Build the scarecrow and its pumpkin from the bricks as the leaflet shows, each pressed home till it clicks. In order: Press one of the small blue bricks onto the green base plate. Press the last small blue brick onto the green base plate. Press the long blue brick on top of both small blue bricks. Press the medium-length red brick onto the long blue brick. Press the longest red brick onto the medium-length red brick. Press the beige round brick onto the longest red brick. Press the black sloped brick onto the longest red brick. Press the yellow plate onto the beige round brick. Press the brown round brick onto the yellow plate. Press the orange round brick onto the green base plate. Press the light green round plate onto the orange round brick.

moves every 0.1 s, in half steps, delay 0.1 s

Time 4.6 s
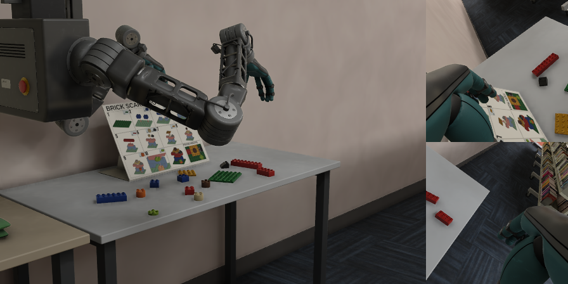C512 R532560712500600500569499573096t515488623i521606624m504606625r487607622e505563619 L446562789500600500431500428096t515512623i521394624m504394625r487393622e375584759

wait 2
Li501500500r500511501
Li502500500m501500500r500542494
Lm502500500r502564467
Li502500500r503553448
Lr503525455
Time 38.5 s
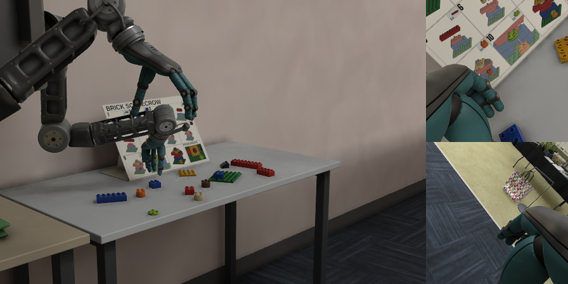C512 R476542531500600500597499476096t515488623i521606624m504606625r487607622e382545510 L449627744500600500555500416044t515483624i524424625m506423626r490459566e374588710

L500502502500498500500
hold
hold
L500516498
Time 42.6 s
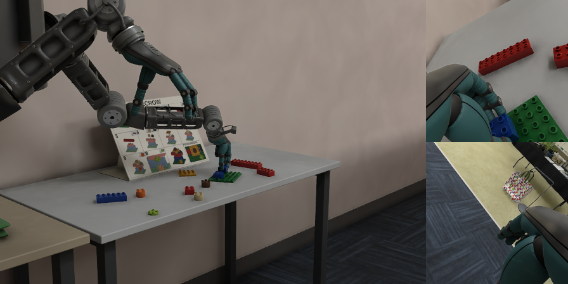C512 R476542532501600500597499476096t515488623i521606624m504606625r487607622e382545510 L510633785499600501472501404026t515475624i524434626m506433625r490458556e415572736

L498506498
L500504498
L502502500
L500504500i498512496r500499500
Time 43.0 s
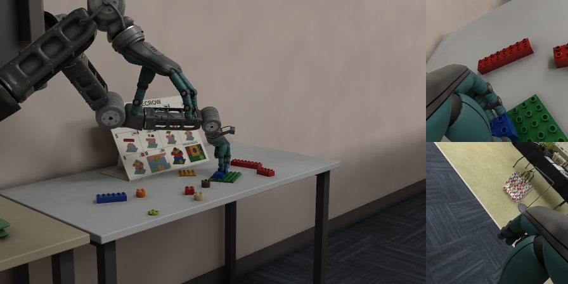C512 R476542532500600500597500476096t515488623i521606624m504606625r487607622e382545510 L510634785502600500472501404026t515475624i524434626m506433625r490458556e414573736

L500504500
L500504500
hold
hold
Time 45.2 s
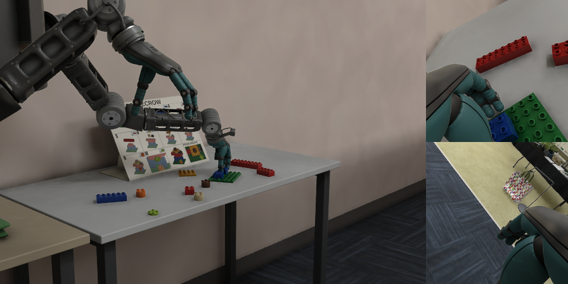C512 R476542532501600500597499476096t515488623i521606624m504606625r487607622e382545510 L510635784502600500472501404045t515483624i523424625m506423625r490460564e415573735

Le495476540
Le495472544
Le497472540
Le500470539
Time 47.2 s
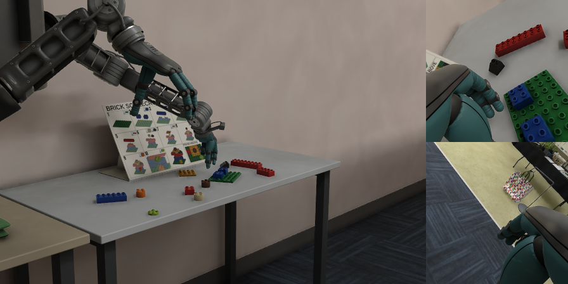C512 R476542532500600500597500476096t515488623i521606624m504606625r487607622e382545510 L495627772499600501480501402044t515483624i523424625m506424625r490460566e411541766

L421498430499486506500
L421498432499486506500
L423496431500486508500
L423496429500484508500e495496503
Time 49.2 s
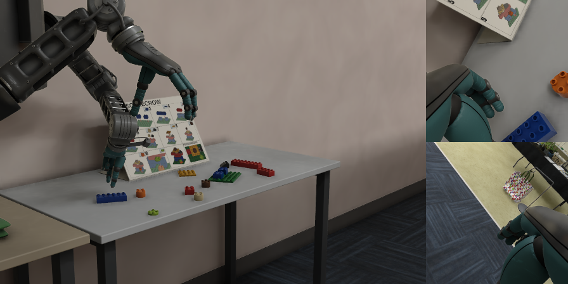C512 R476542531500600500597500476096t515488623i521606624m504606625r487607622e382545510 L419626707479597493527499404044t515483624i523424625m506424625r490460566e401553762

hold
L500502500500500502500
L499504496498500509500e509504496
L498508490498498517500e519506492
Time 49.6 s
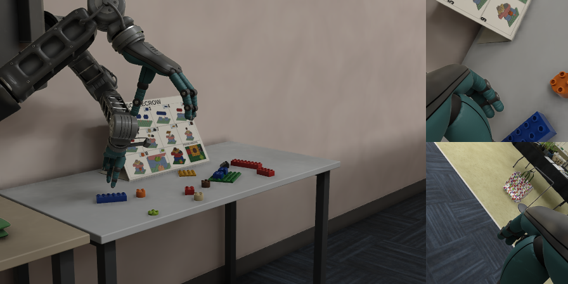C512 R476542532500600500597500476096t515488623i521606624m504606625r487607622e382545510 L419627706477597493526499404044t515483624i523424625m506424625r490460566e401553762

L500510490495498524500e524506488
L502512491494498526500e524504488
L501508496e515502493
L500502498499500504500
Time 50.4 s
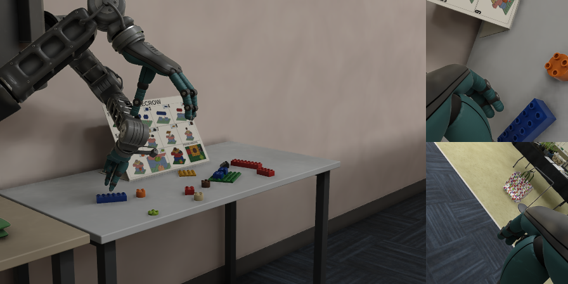C512 R476542532501600500597499476096t515488623i521606624m504606625r487607622e382545510 L419629704461592489528500404044t515483624i523424625m506424625r490460566e406554759

L498538498
L500534498t500495500i500505500m500505500
L500524500
L500512502t500495500i500505500m500505500
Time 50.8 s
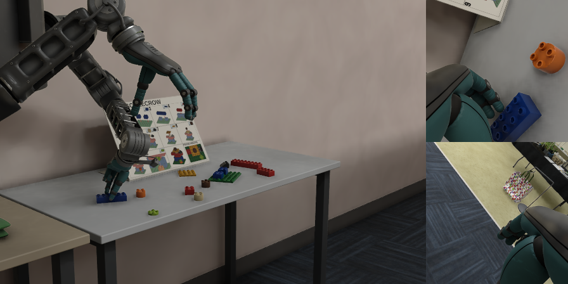C512 R476542531500600500597500476096t515488623i521606624m504606625r487607622e382545510 L419637704460591489529501404040t515481624i523426625m506426625r490460566e406558757

L500506500t500496500i500505500m500505500
Lt500496500i500505500m500505500
Lt500496500i500505500m500505500
Lt500501500i500506500m500501500
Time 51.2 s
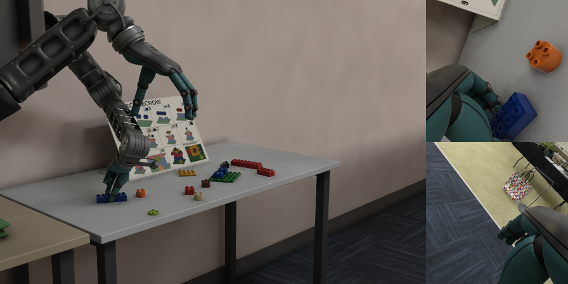C512 R476542532501600500597499476096t515488623i521606624m504606625r487607622e382545510 L419638704461591489529501404030t515477624i523432626m506432626r490460566e406558757

Lt500499500i500501500m500501500
Lt501489498i500504499m500505498r500500499
L500498500t502479495i499507498m500509497r500500497
L501486504498502500500t502475493i499511497m499511496
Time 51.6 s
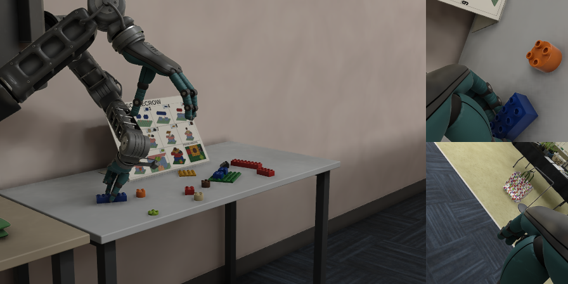C512 R476542532500600500597500476096t515488623i521606624m504606625r487607622e382545510 L419638704461591489529501404028t515476625i523433626m506433626r490460565e406558756

L504472509498508500500t501481494i499510497m499510496r500500497
L510464526500518500500t501485496i499508498m500508497r500500497
L515462542500528500500m500508497
L518464551500534500500r500499497
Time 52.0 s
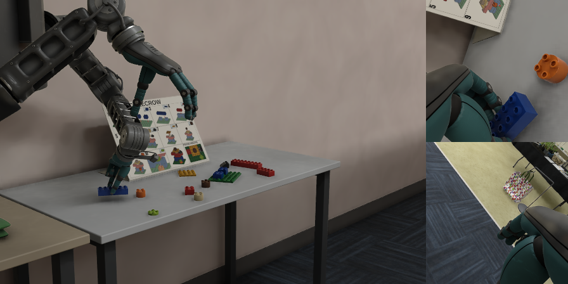C512 R476542531501600500597499476096t515488623i521606624m504606625r487607622e382545510 L420631708460591492519500402027t515475624i523433626m506433625r490460561e406555759

L518468553500536500500r500499497
L517472549500534500500
L516478546500530500500t501484496r500499497
L512490536500524500500t501485496
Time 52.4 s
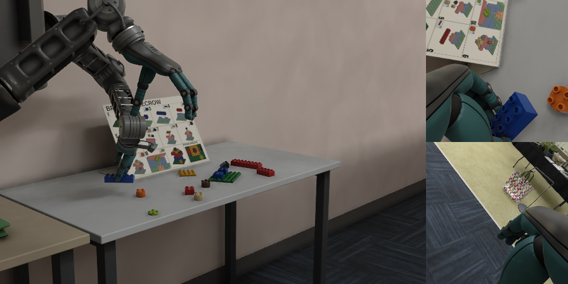C512 R476542532501600500597499476096t515488623i521606624m504606625r487607622e382545510 L424625719459591503493500400027t515475624i523433626m506433625r490459558e408543766

L508502525500516500500r500499498
L503504512502508500500r500499499
hold
hold
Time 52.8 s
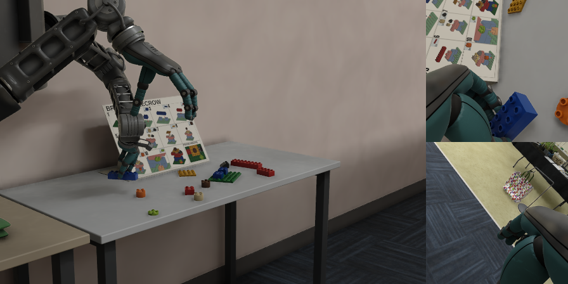C512 R476542532500600500597500476096t515488623i521606624m504606625r487607622e382545510 L425624724460591508483501402027t515475624i523433626m506433625r490457556e408538768

B500501499
B504507490
B510517474
B516529456
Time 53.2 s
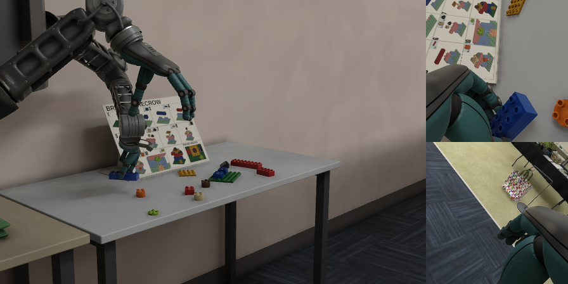C512 R475542530500600500597500474096t515488623i521606624m504606625r487607622e382545510 L428625724460591508481501402027t515475624i523433626m506433625r490457556e410538768

B521539444
B521545438
L502500502498500500500 B518545439
B515539446
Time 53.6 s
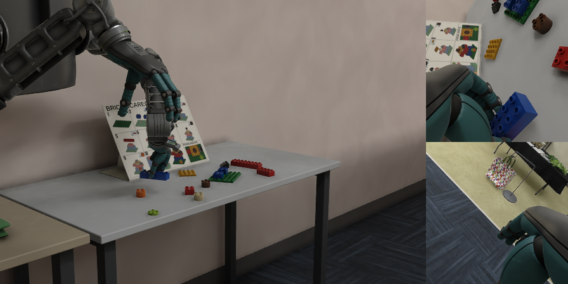C512 R469542527501600500591499458096t515488623i521606624m504606625r487607622e373545521 L456624725462591515464501407027t515475624i523433626m506433625r490457556e442538771

B510530459
B504516476
hold
hold
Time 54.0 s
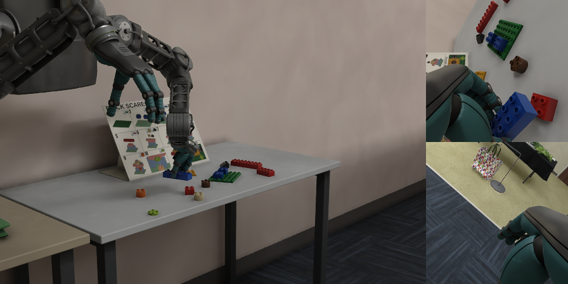C512 R463542526501600500586499449096t515488623i521606624m504606625r487607622e366545532 L471624725464591519455500411027t515475624i523433626m506433625r490457556e466538772

L499500496
hold
hold
hold
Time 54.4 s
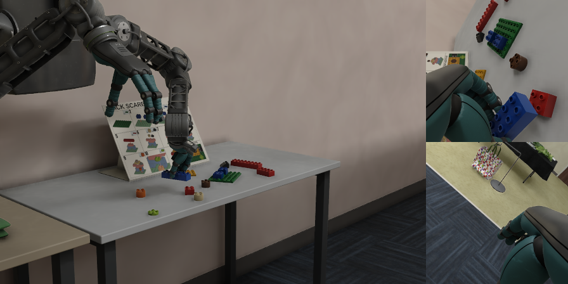C512 R463542525500600500586499449096t515488623i521606624m504606625r487607622e366545532 L470624724463591518455500411027t515475624i523433626m506433625r490457556e466538772

hold
hold
hold
hold
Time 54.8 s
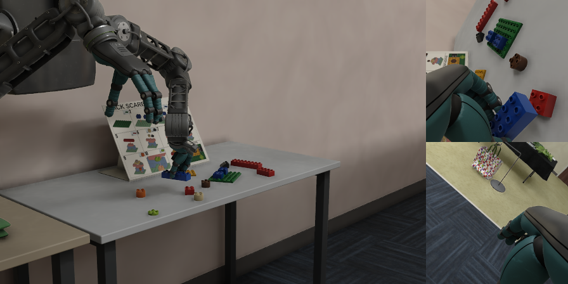C512 R463542525500600500586499449096t515488623i521606624m504606625r487607622e366545532 L470624724463591518455500411027t515475624i523433626m506433625r490457556e466538772

L509500512500508500500
L521498528500518500500
L528498541500528500500
L533498546500534500500
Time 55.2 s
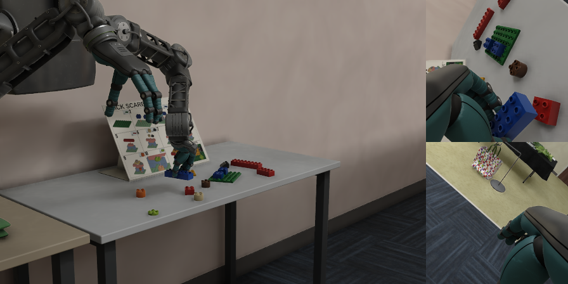C512 R463542525500600500586499449096t515488623i521606624m504606625r487607622e366545532 L473624728465591522447500415027t515475624i523433626m506433625r490457556e466535773

L533498546500536500500
L533500546500536500500
L533500548500538500500
L533500548498538498500
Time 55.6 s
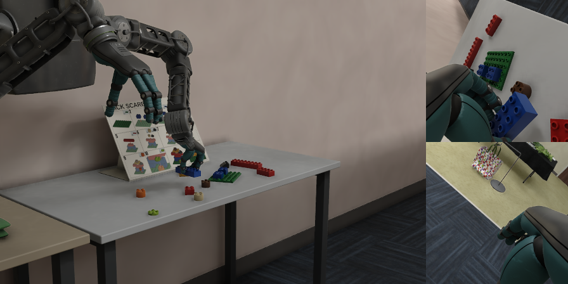C512 R463542525500600500586499449096t515488623i521606624m504606625r487607622e366545532 L481624739472591531426500433027t515475624i523433626m506433625r490457556e466523776

L533500548498536498500t501484496i499508497
L533500548500536500500t501481495i499510497m500509497
L533500548500538500500t501479494i499511497m500510496
L533498548500538498500t501481495i499509498m500509497
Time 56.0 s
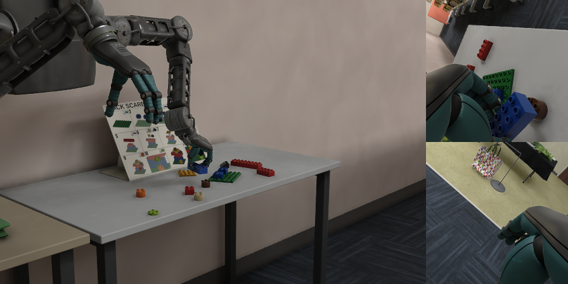C512 R463542525500600500586499449096t515488623i521606624m504606625r487607622e366545532 L488624750482591537410500457027t515475624i523434625m506433625r490457556e467510778

L531498548500536500500t501479494i499510497m499510496
L533500548500536500500t502478494i499511497
L533500548498536500500
L533500548498536498500
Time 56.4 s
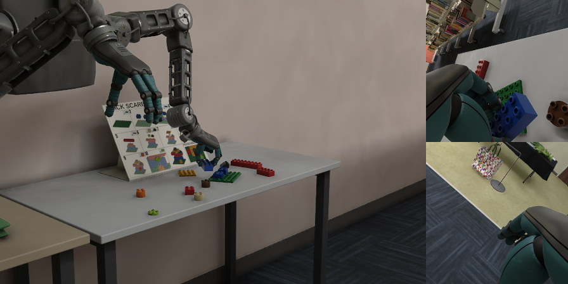C512 R463542525500600500586499449096t515488623i521606624m504606625r487607622e366545532 L496624760493591540401500484026t515475624i524434625m506433625r490457556e467499777

L534502550500538498500
L533504548500538500500
L531508546500536500500
L528514543500534498500
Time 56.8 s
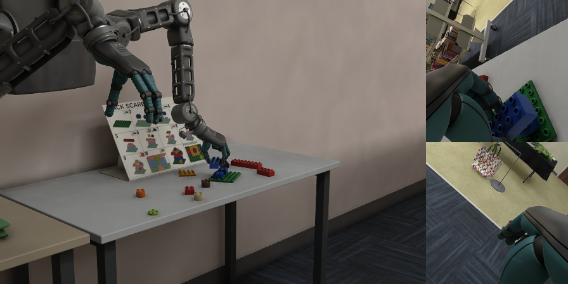C512 R463542525500600500586500449096t515488623i521606624m504606625r487607622e366545532 L504625771505591540401500512026t515475624i524434625m506433625r490457556e467493776

L519522529498524500500
L509522512498514500500
L503514503t502481495i498509497m500509497
Lt502485496i499507498m500507498
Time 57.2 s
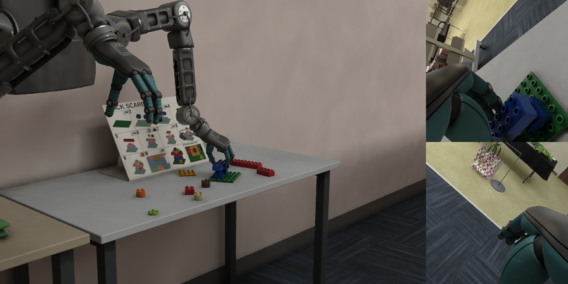C512 R463542525500600500586499449096t515488623i521606624m504606625r487607622e366545532 L508629776511592538404500528026t515475624i524434625m506433625r490457556e466495777

hold
Li499508498
L500500500502500500500
L502502500503502497500
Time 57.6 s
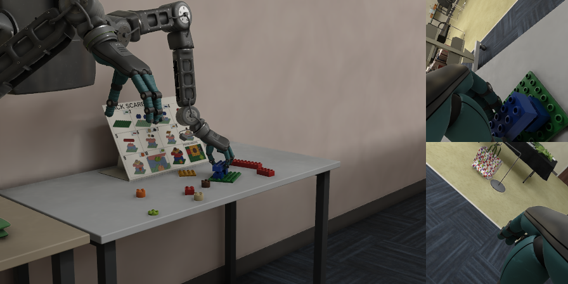C512 R463542525500600500586499449096t515488623i521606624m504606625r487607622e366545532 L508629776511592539404500528027t515475624i524433625m507433625r490457556e466496777

L503502497503502495500
L504502499
hold
hold
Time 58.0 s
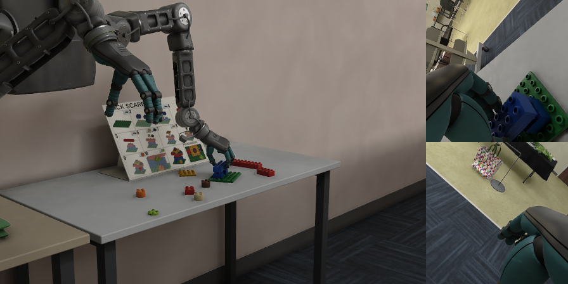C512 R463542525500600500586499449096t515488623i521606624m504606625r487607622e366545532 L508630776514591540404502529027t515475624i523433625m507433625r490457556e466497777

hold
L500502500
L500504500
L500504500
L500504500
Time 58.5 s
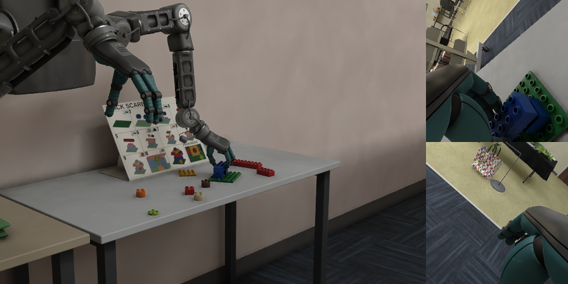C512 R463542525500600500586499449096t515488623i521606624m504606625r487607622e366545532 L508630776514591540404502529027t515475624i523433625m507433625r490457556e466498777

hold
Lt502484496m499508497
Lt502481495i499510497m499509497
Lt502479494i499511497m499510496
L498502498t502478494m500511496
L498498498
L496496501500502500500
L498496500t502485496i499508498m500507498
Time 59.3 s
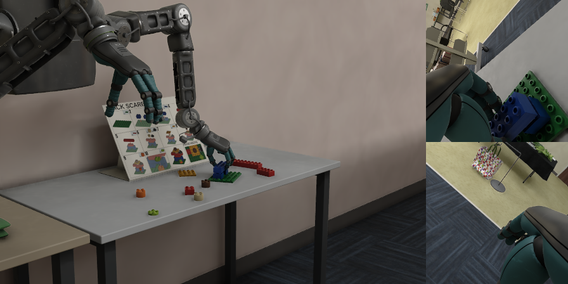C512 R463542525500600500586500449096t515488623i521606624m504606625r487607622e366545532 L508630776514591540404502529026t515475624i524434625m506433625r490457556e466498777

hold
L502500500
hold
L500502500
L500502500
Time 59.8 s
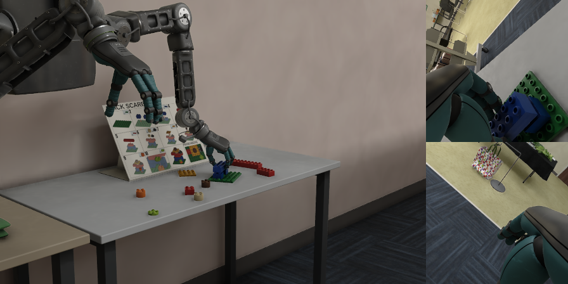C512 R463542525500600500586499449096t515488623i521606624m504606625r487607622e366545532 L508630776514591540405502530027t515475624i524433625m507433626r490457556e466497777

L500504500
L500504500
hold
Lt502482496i499509498m499509497
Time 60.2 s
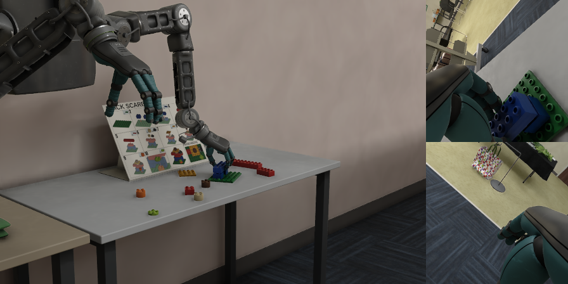C512 R463542525500600500586499449096t515488623i521606624m504606625r487607622e366545532 L508630776514591540405502530027t515475624i524434625m506433625r490457556e466498777

Lt502485496i499508498m499507497
Lt502482496i499509498m499509497
Lt503477493i498512497m499511496
L498506500t502479494i498510497m500510496
L498512498t503476492i498512496m500511495
L495516497t503473491i499514496m500513495
L493520497t504470489i499514495m499513495
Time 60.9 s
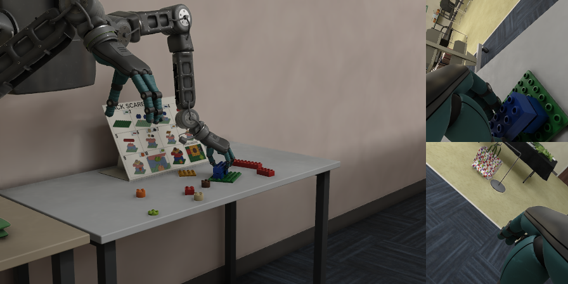C512 R463542525501600500586499449096t515488623i521606624m504606625r487607622e366545532 L508631776514590540405502530026t515475624i523434625m506434625r490457556e466499777

L493522495
L493520495
L493518495t506470489
hold
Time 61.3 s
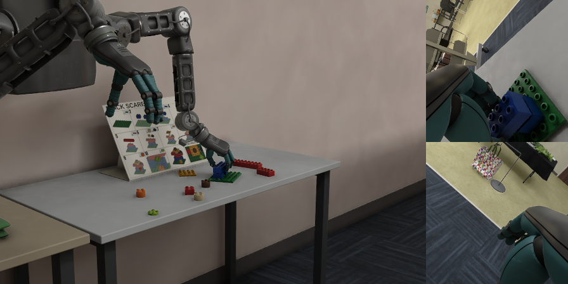C512 R463542525501600500586499449096t515488623i521606624m504606625r487607622e366545532 L508633776515590541405502530026t513475624i524434625m506434625r490457556e466501778

hold
hold
Lt506472490m500516494
Lt500489496i499506499m500508497
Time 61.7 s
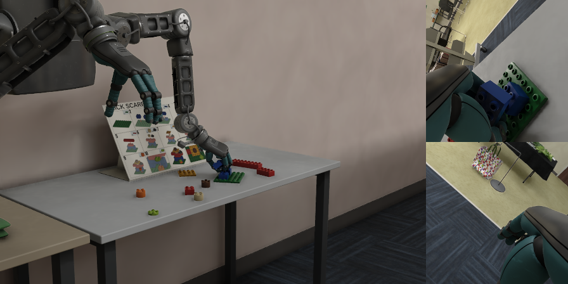C512 R462542525500600500586500449096t515488623i521606624m504606625r487607622e366545532 L507635775514591540405502530000t519456618i522445621m506444621r490457556e466502778

Lt498495499i500504500m500503500
L498502500t498496500
L498506498t498493498i500504499m500503500
Lt499491497i499505499
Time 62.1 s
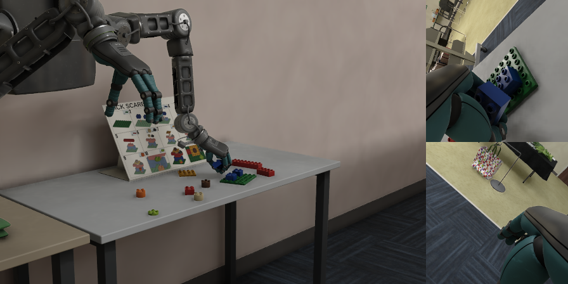C512 R463542525500600500586499449096t515488623i521606624m504606625r487607622e366545532 L507635775514591540405502530000t517458620i523446622m506445622r490457556e466502778

L500502500t500490496m500504499
Li499505499m500505499
Lt501489497i499505499
Lt501489496
